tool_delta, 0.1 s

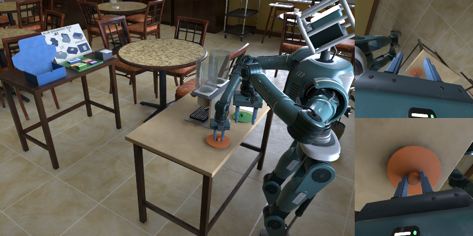R 247 978 1413, -1 100 0, 100 1 -7, 30. L 278 617 1021, 1 100 0, -98 1 20, 55. Base. Camera 1009, 0 51 86, 100 -1 0

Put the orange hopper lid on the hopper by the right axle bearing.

R502500466500500502470 L500500500 B500500500
